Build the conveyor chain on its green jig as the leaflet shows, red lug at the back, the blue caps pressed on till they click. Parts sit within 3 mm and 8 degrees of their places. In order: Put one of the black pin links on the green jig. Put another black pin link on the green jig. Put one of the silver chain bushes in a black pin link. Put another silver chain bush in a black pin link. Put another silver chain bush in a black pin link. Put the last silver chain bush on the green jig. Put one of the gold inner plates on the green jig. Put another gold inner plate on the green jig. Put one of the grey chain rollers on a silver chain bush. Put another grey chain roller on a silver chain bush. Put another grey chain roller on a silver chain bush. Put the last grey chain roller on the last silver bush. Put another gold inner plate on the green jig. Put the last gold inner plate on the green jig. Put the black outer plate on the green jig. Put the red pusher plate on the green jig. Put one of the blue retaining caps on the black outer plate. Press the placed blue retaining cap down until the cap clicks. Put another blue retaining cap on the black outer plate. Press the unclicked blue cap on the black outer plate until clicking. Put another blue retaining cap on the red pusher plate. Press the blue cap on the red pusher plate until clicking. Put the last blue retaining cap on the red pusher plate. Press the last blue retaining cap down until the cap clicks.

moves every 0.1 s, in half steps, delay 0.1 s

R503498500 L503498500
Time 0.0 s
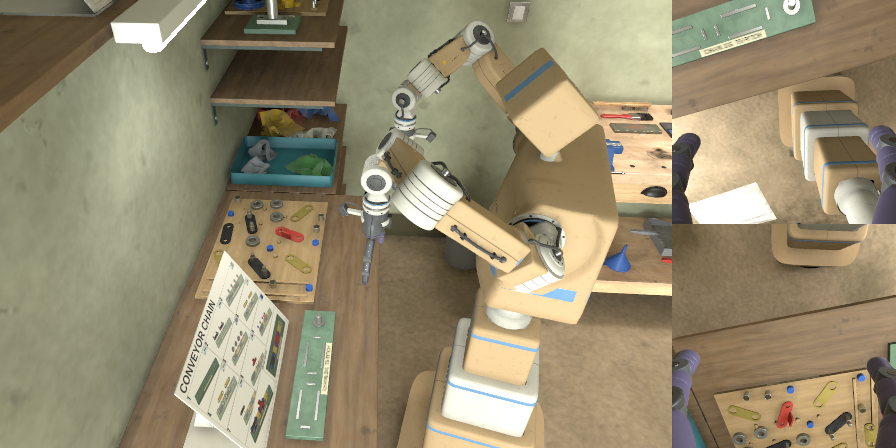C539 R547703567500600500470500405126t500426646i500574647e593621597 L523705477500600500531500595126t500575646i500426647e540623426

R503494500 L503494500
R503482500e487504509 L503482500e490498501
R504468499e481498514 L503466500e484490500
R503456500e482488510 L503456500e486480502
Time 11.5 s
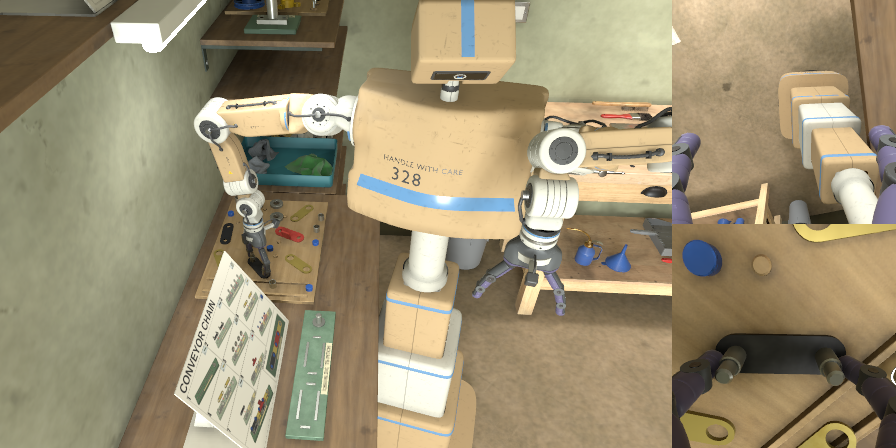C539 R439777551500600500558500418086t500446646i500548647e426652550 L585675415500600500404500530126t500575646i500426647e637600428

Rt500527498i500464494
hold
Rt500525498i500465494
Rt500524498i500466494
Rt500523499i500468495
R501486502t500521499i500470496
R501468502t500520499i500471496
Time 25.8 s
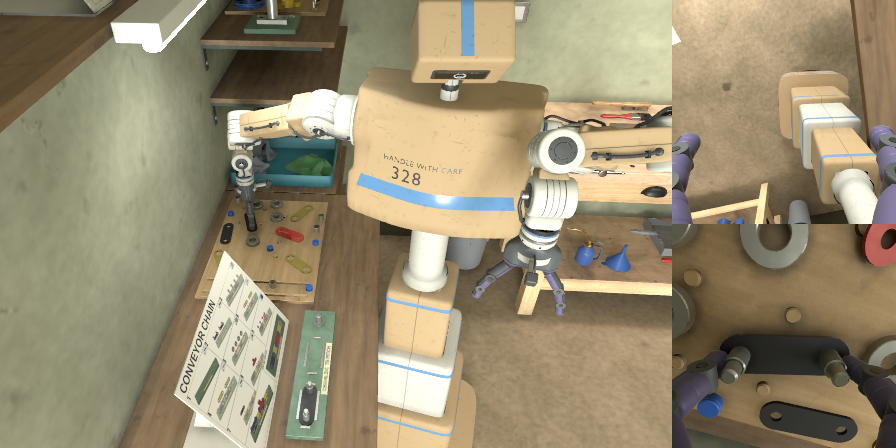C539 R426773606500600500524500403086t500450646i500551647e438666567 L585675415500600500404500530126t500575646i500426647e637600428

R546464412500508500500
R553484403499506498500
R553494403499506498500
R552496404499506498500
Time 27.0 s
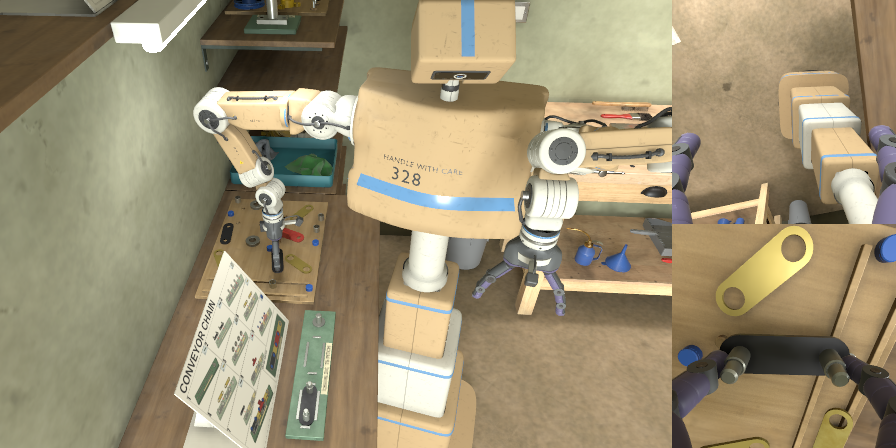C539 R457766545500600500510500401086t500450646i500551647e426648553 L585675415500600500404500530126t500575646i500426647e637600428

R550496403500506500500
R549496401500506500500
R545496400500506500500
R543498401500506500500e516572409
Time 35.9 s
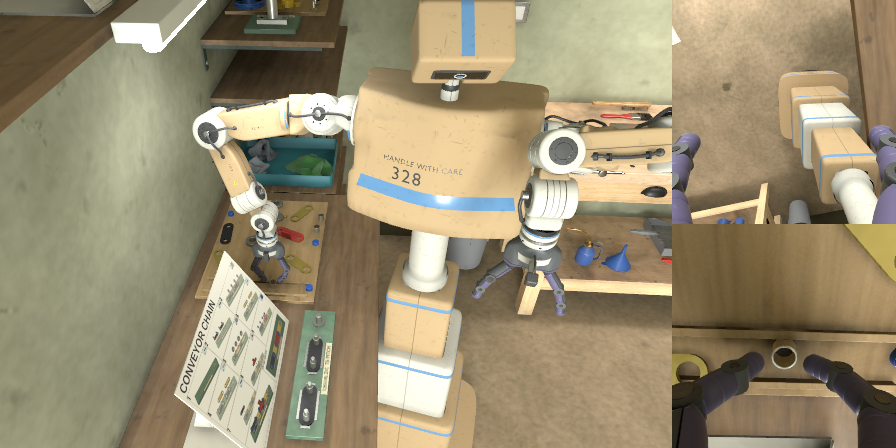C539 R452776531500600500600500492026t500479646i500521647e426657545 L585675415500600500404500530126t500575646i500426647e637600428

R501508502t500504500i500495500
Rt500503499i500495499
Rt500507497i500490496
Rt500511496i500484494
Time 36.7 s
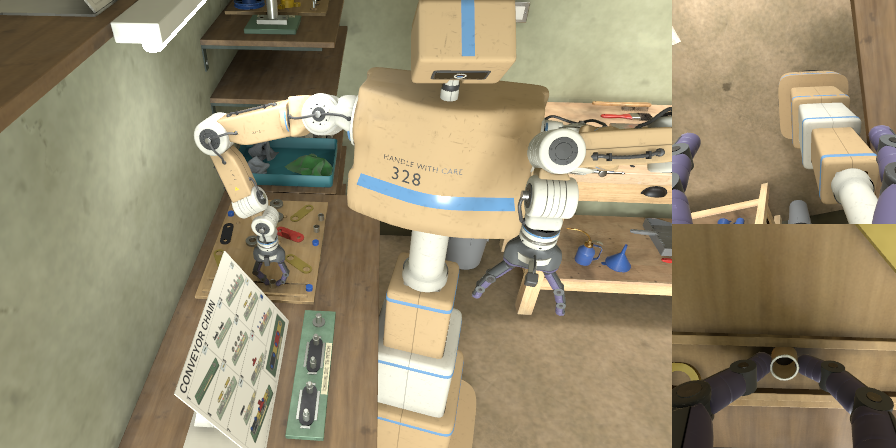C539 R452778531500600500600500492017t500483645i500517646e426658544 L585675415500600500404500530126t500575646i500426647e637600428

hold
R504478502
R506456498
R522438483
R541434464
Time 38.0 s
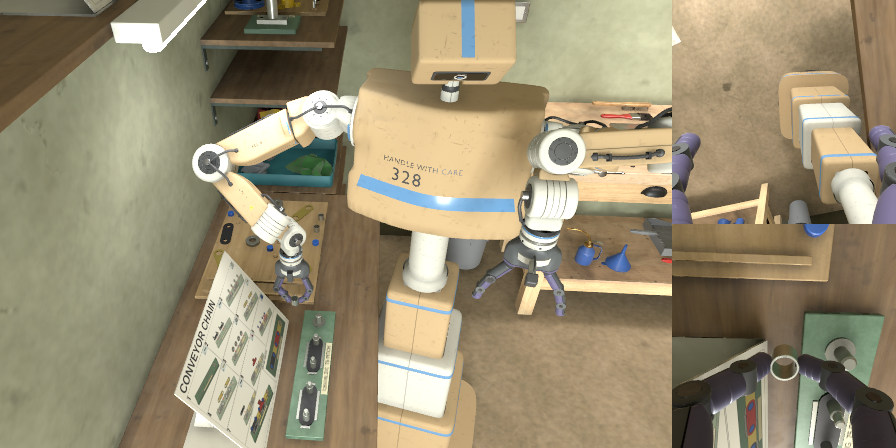C539 R472764498500600500600500492017t500484645i500517646e429667519 L585675415500600500404500530126t500575646i500426647e637600428

R524498400e537512415
R522496398e539506420
R522496398498498501500e543502422
R522496398
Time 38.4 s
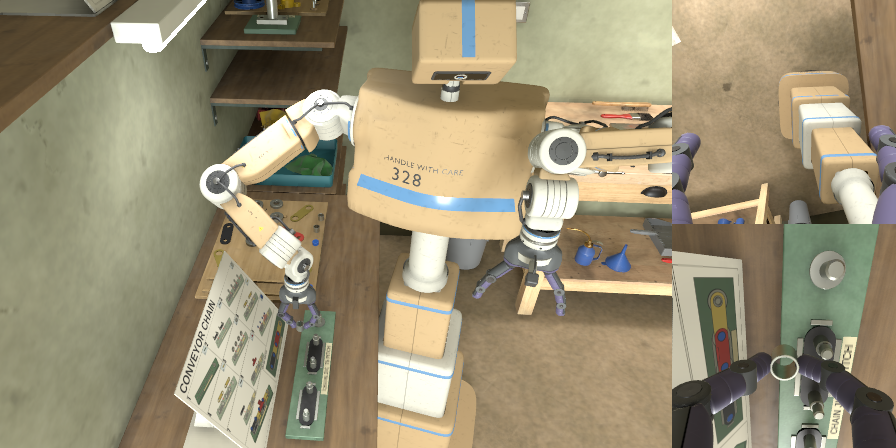C539 R477764475500600501600500492017t500484645i500517646e437670500 L585675415500600500404500530126t500575646i500426647e637600428

R521496405
R519496409
R518498423
R514500437
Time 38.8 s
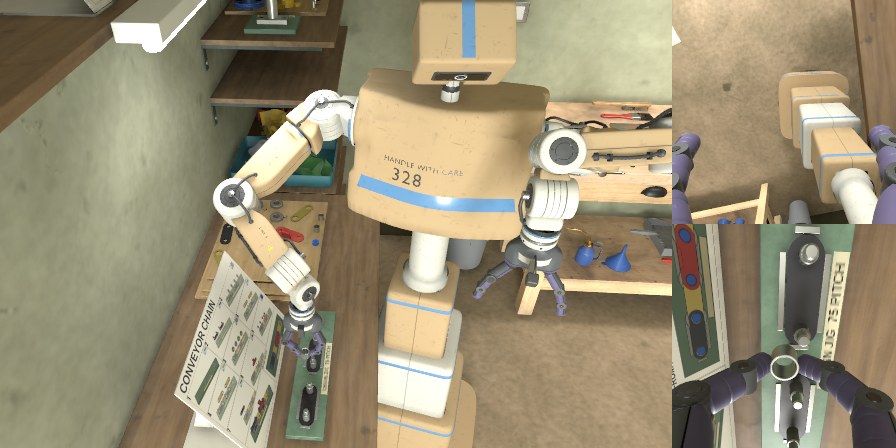C539 R482764451500600501600500493017t500484645i500517646e449670483 L585675415500600500404500530126t500575646i500426647e637600428

R512500447
R508502458
R506504473
R502506485
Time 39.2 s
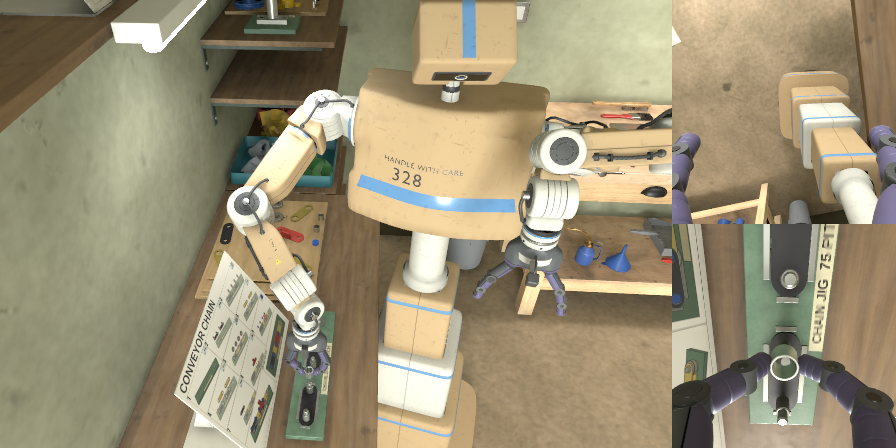C539 R484765440500600500600500493017t500484645i500517646e457670477 L585675415500600500404500530126t500575646i500426647e637600428

R500502494
hold
hold
hold
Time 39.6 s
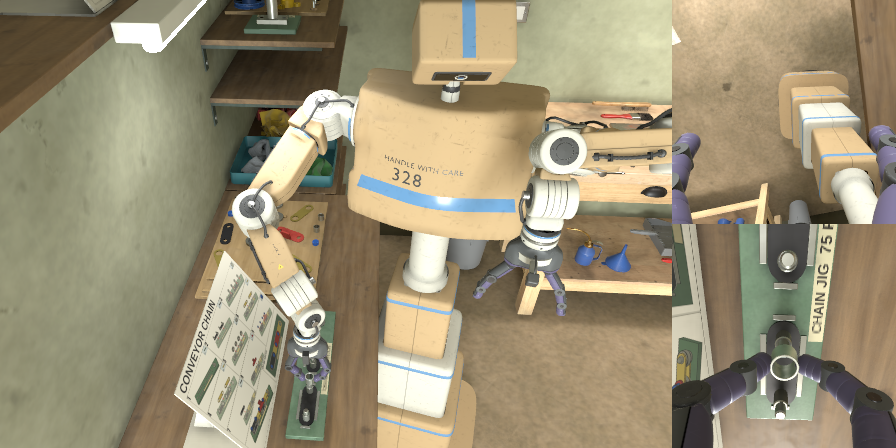C539 R484766438500600500600500493017t500484645i500517646e458670477 L585675415500600500404500530126t500575646i500426647e637600428

R501506504
R500516506
R500520506
R500520503
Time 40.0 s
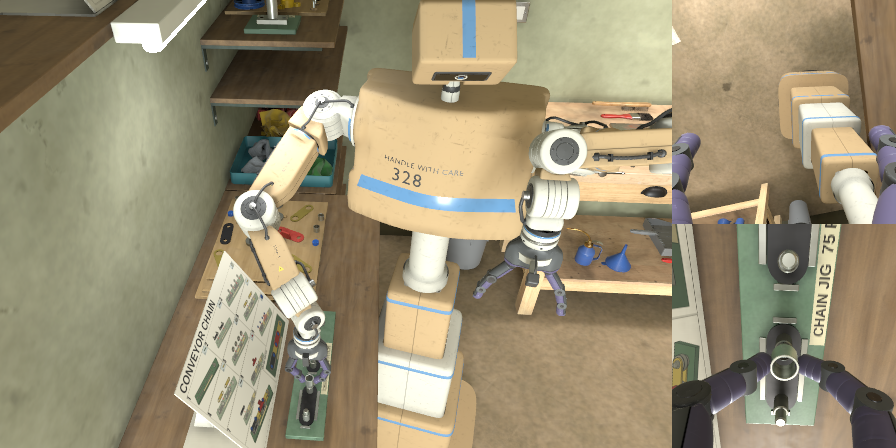C539 R484769438500600500600500493017t500484645i500517646e458672477 L585675415500600500404500530126t500575646i500426647e637600428

R501516502
R500510503
R501512504
R501516504
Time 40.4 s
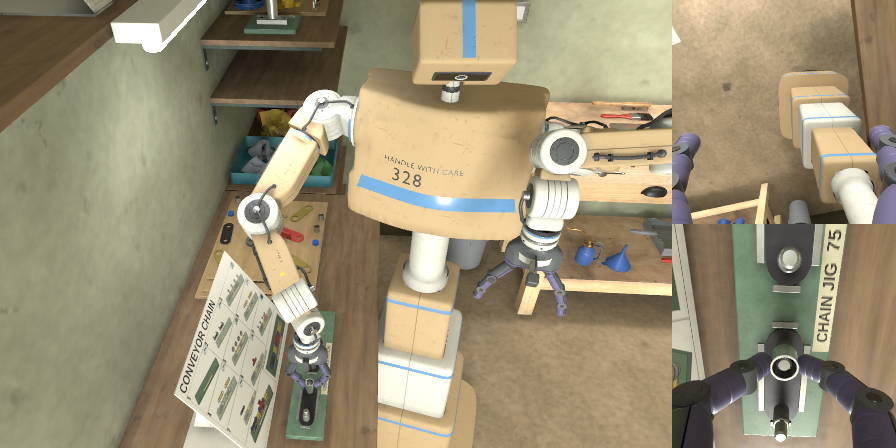C539 R484773438500600500600500493017t500484645i500517646e460674477 L585675415500600500404500530126t500575646i500426647e637600428

R501516502
R501512502
R500506503
R500500503
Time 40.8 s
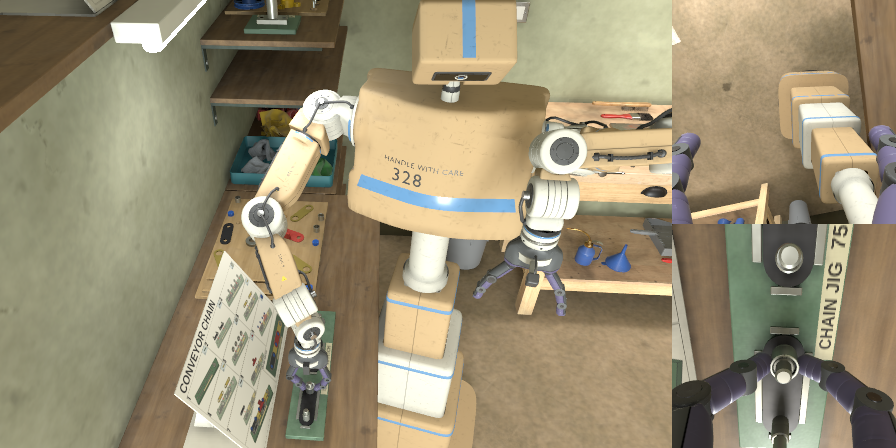C539 R484776438500600500600500493017t500484645i500517646e462676477 L585675415500600500404500530126t500575646i500426647e637600428

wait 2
Rt500505498i500492497
Rt500499500i500499500
Rt500498500i500502500
Rt500497500i500504500
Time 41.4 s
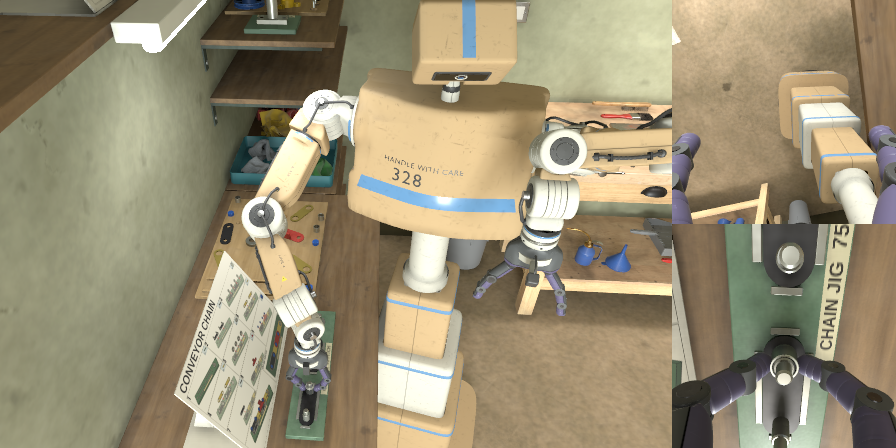C539 R484776438500600500600500493018t500483646i500517646e462676477 L585675415500600500404500530126t500575646i500426647e637600428

hold
Ri500502500
Rt500498500i500501500
Ri500501500
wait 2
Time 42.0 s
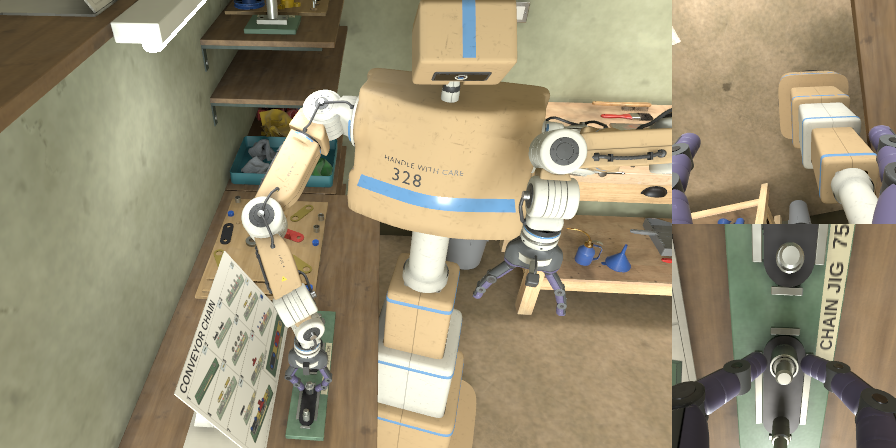C539 R484776438500600500600500493026t500478646i500521646e462676477 L585675415500600500404500530126t500575646i500426647e637600428

R500472503
R501448507t500498500i500502500
R500444537
R500452569
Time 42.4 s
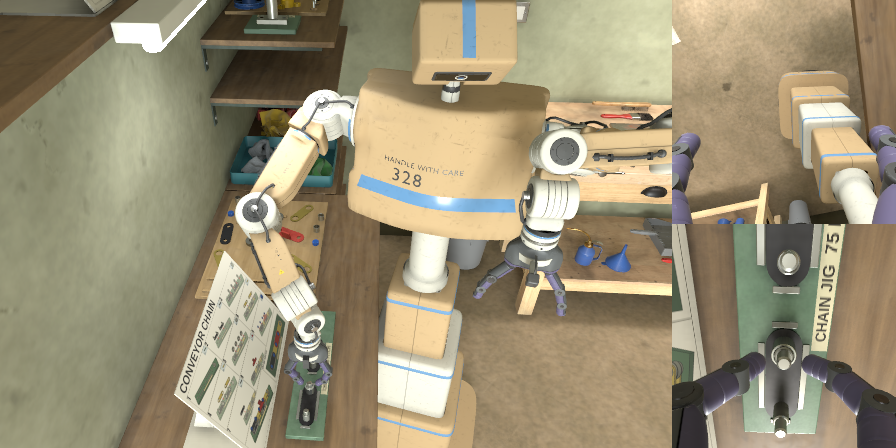C539 R484768441500600499600500493029t500477646i500523646e456672479 L585675415500600500404500530126t500575646i500426647e637600428

R499468594e446492542
R500486609e450500549
R501498613e458508552
R501500613
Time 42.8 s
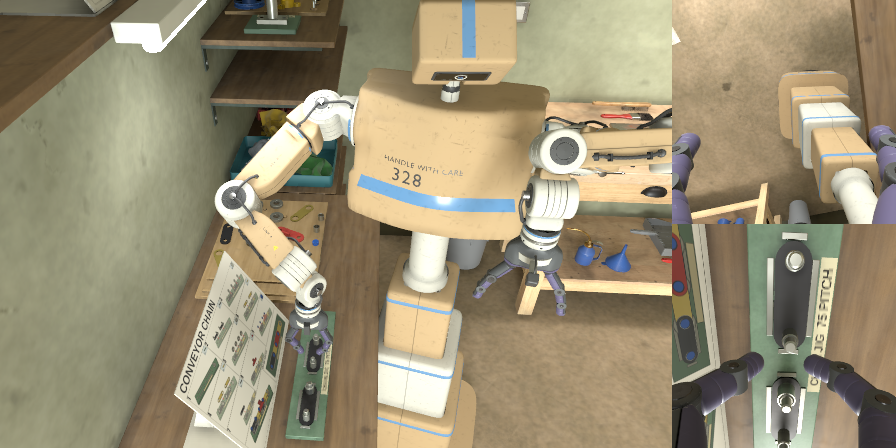C539 R484764460499600499600501493030t500476646i500523646e447672487 L585675415500600500404500530126t500575646i500426647e637600428

R501498611
R501498611
R501500611
R501500611
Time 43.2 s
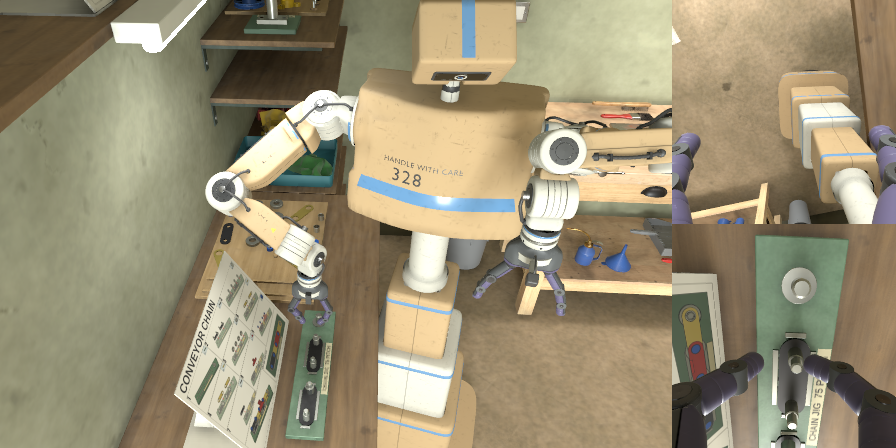C539 R484764487500600499600500493031t500476646i500523646e437674504 L585675415500600500404500530126t500575646i500426647e637600428

R501498611
R502498612
R504498614
R503498609e477482595
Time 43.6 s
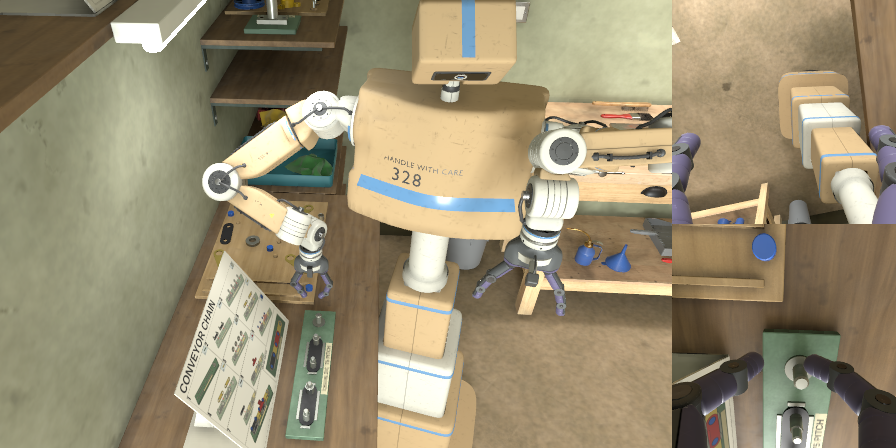C539 R484765512500600500600500493031t500476646i500523646e433675520 L585675415500600500404500530126t500575646i500426647e637600428

R502498594
R505498581499500498500
R505498573e493466610
R501496571499500498500e503472601
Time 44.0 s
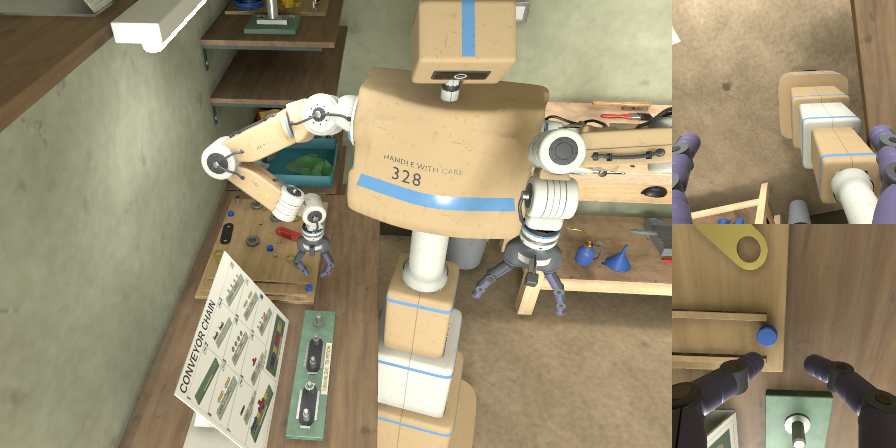C539 R485765529500600501600500492031t500476646i500523646e430671536 L585675415500600500404500530126t500575646i500426647e637600428

R495496571e512480580
R496498575
R497500588496500501500
R498500600
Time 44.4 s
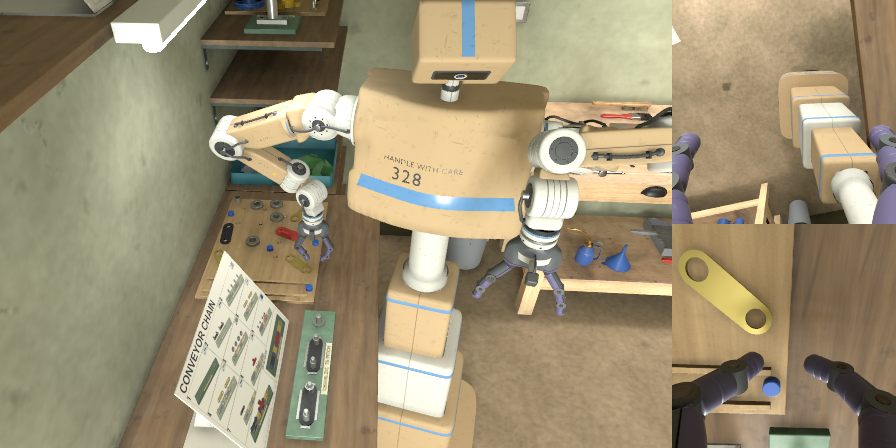C539 R484764549501600502600500492031t500476646i500523646e433667557 L585675415500600500404500530126t500575646i500426647e636600428

R500500609
R503500609
R503498609
R503498609
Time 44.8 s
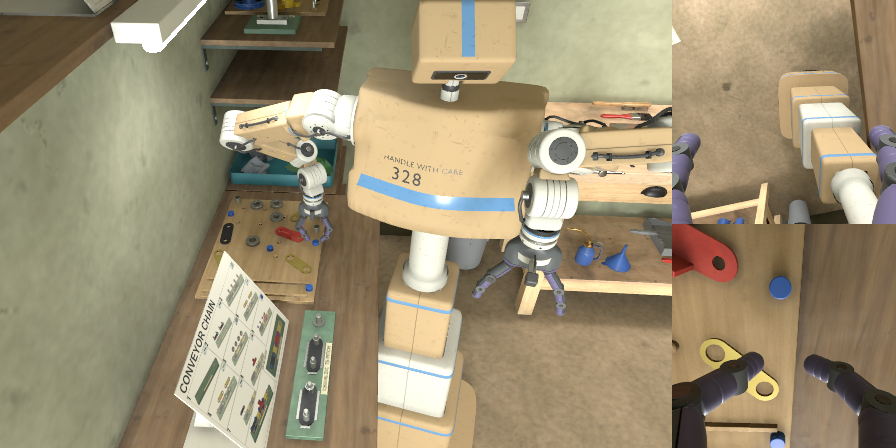C539 R484765572500600500600500492031t500476646i500523646e437667565 L585675415500600500404500530126t500575646i500426647e636600428

R502500612
R505504602
R505510581
R502514557
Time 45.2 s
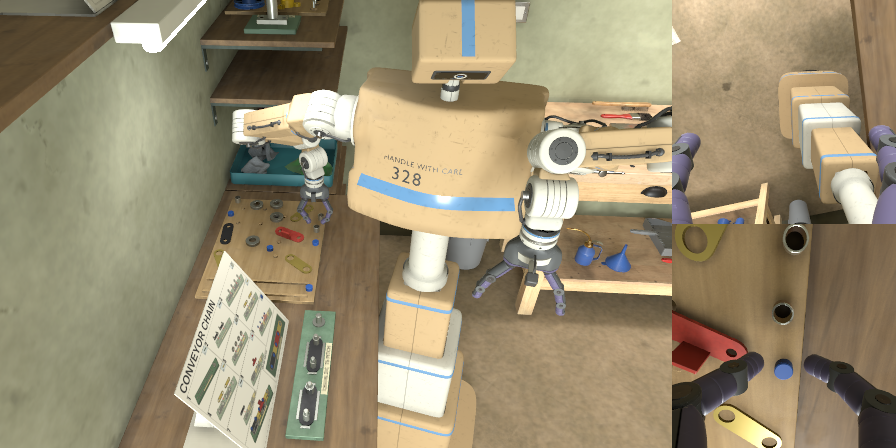C539 R484766592500600500600500492031t500476646i500523646e442669571 L585675415500600500404500530126t500575646i500426647e636600428

R501510528
hold
hold
hold
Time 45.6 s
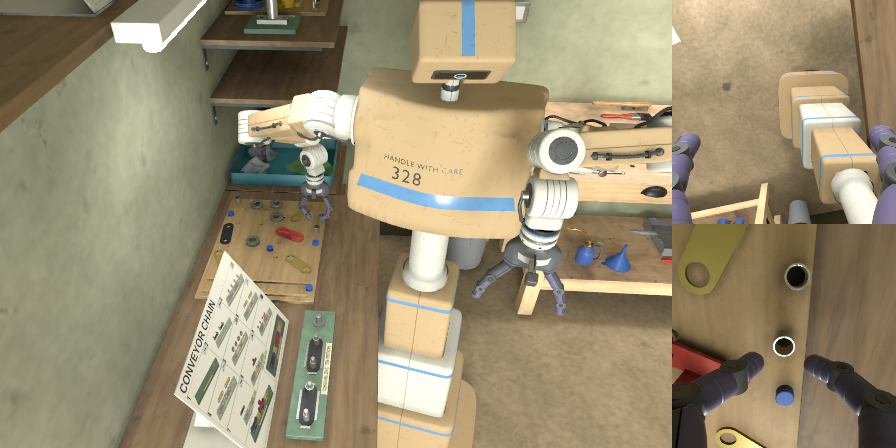C539 R484768597500600500600500492031t500476646i500523646e445670574 L585675415500600500404500530126t500575646i500426647e636600428

hold
R503500500
R503512500
R504526502
R503534503
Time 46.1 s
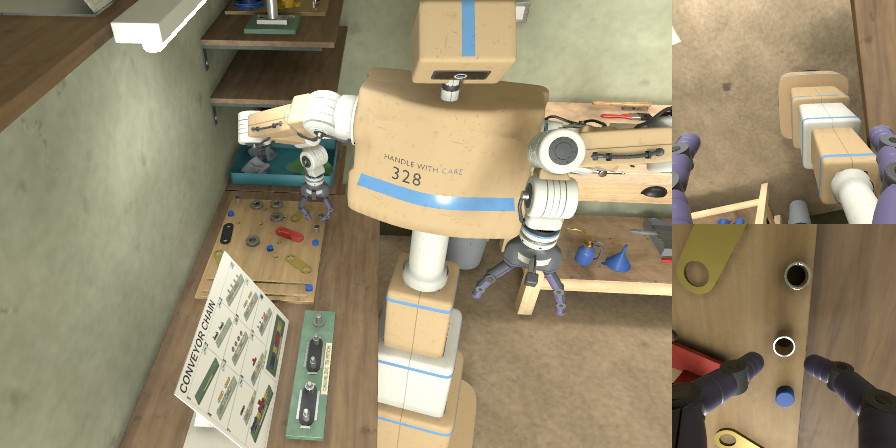C539 R484770597500600500600500492031t500476646i500523646e446672574 L585675415500600500404500530126t500575646i500426647e636600428

R501538502t500504500i500496500
R503530500
R503520500t500504500i500496500e506516492
Rt500504500i500496500
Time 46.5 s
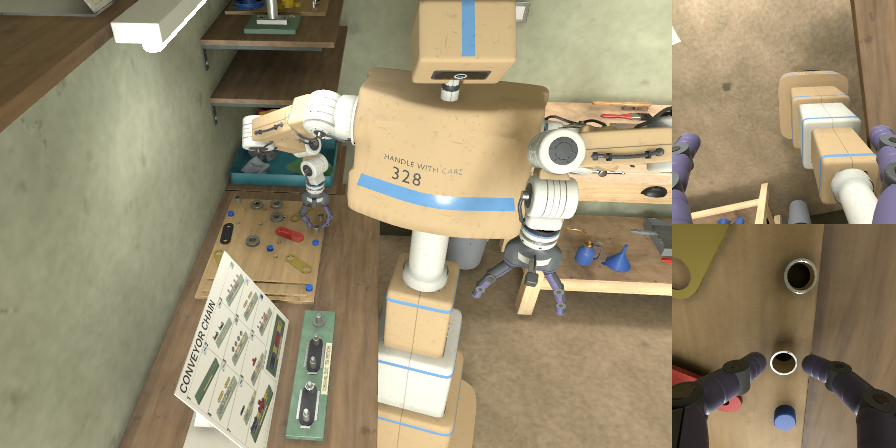C539 R484777597500600500600500492025t500479646i500521646e448675573 L585675415500600500404500530126t500575646i500426647e636600428

Rt500504500i500496500
R501498502t500500501i500499500
Rt500503499i500493498
Rt500508497i500487495
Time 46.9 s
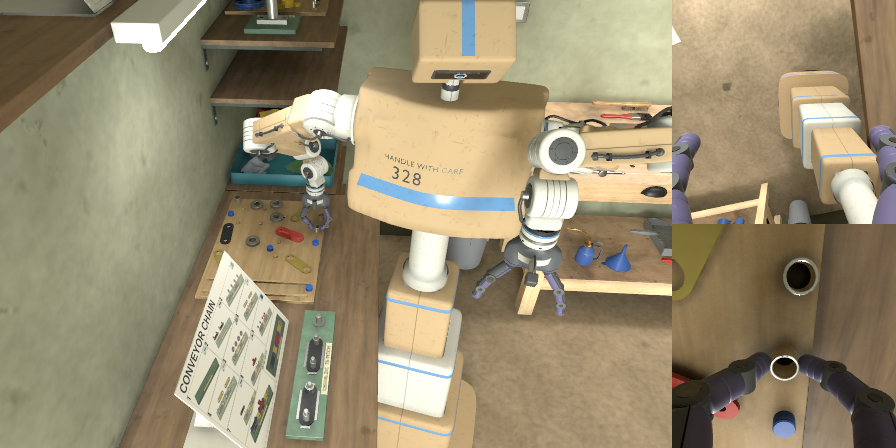C539 R484778597500600500600500492020t500482646i500518647e448676573 L585675415500600500404500530126t500575646i500426647e636600428

Rt500510496i500485494
hold
Rt500511496i500486495
hold
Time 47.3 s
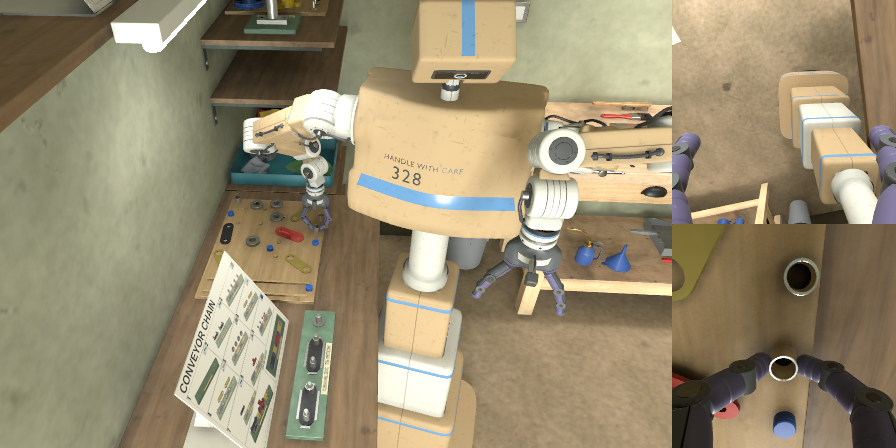C539 R484778597500600500600500492016t500483645i500516646e448676573 L585675415500600500404500530126t500575646i500426647e636600428

hold
R501476502
R502454496
R503440473
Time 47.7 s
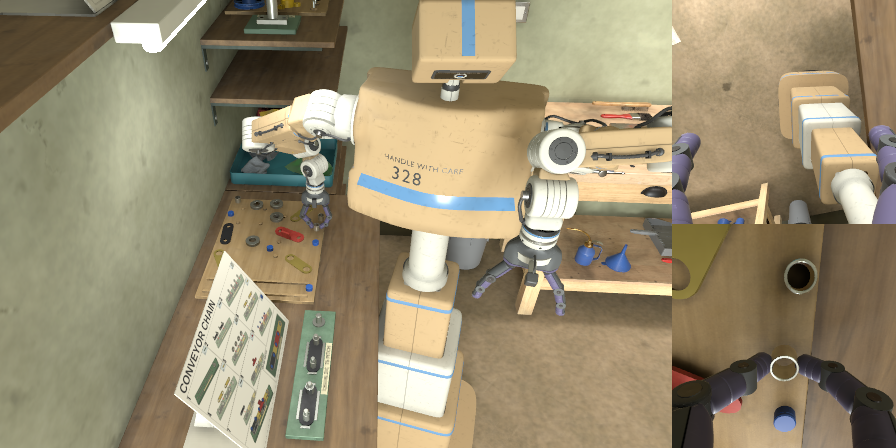C539 R484775597500600500600500492016t500484645i500516646e447675573 L585675415500600500404500530126t500575646i500426647e636600428

R504438446
R503456418
R502480400
R504492393
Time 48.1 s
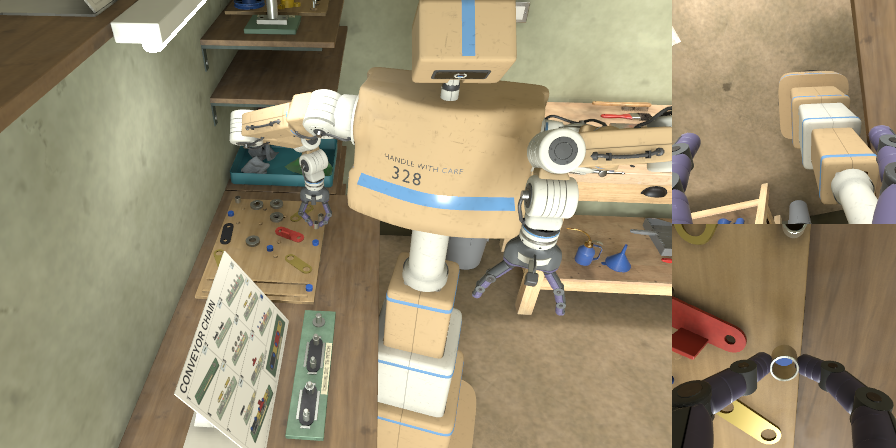C539 R484764583500600501600500492016t500484645i500516646e440668569 L585675415500600500404500530126t500575646i500426647e636600428

R504498393
R504498393
R503498394
R504498393
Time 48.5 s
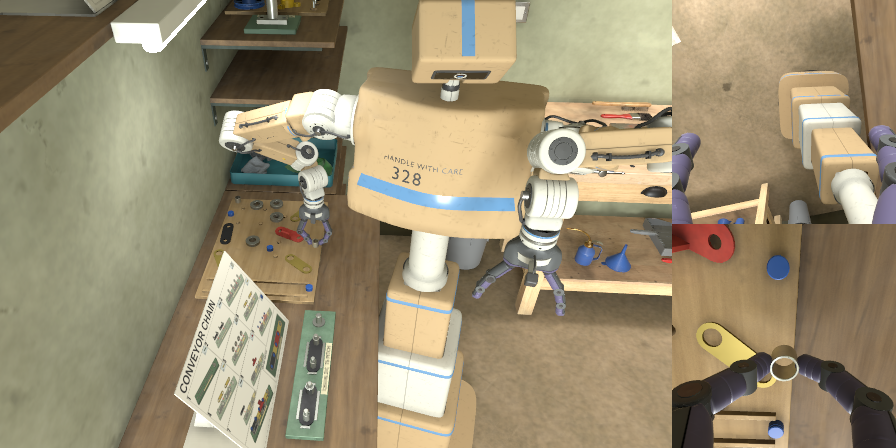C539 R484764559500600500600500492016t500484645i500516646e436667563 L585675415500600500404500530126t500575646i500426647e636600428

R505498397
R505498411e478500445
R505496427e477500438
R507496435e482508425
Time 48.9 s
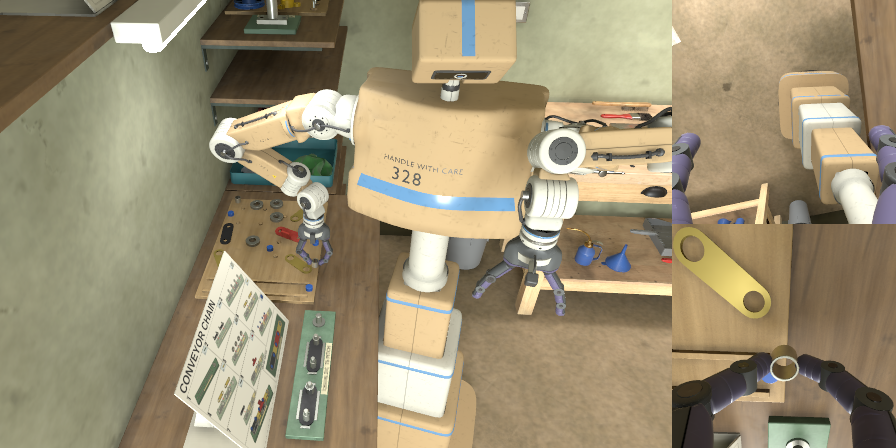C539 R485764535500600499600500492016t500484645i500516646e431668550 L585675415500600500404500530126t500575646i500426647e636600428

R505498439e490520410
R501498438502500499500e499526392
R498500438e509526386
R498502428
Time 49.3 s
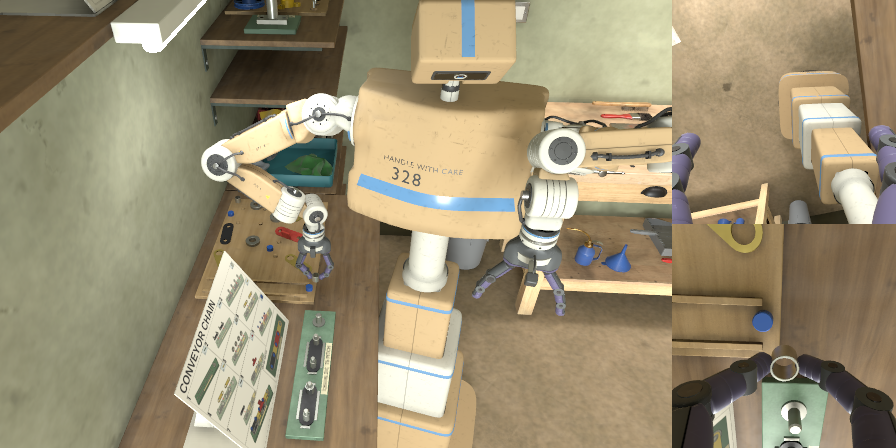C539 R485764522500600498600499493016t500484645i500516646e430672535 L585675415500600500404500530126t500575646i500426647e636600428

R498502409
R501500398
R503500397504500502500
R504500395
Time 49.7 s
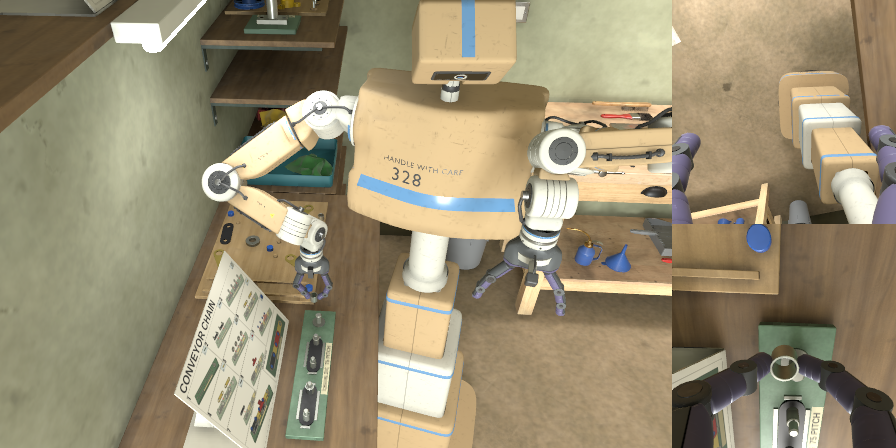C539 R485764501501600499600499493016t500484645i500516646e434675514 L585675415500600500404500530126t500575646i500426647e637600428

R504498393
R504496395
R504496401e530486437
R503498415
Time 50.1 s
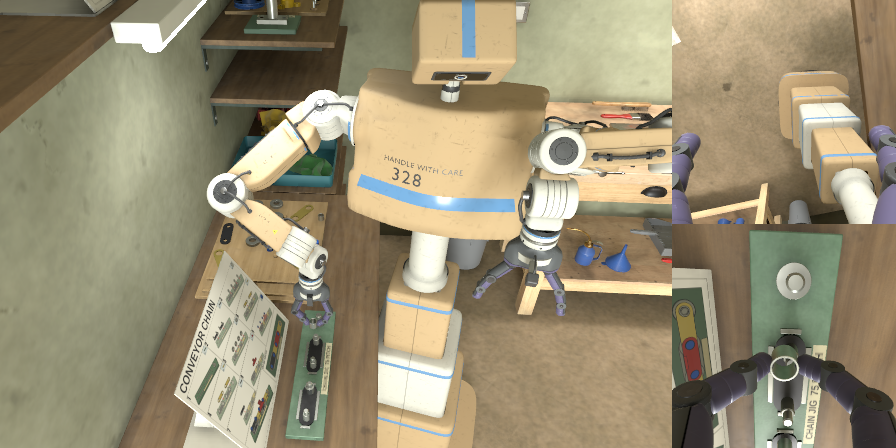C539 R485764475500600501600500493016t500484645i500516646e441673495 L585675415500600500404500530126t500575646i500426647e637600428

R502500424
R501502441
R500502452
R501504467
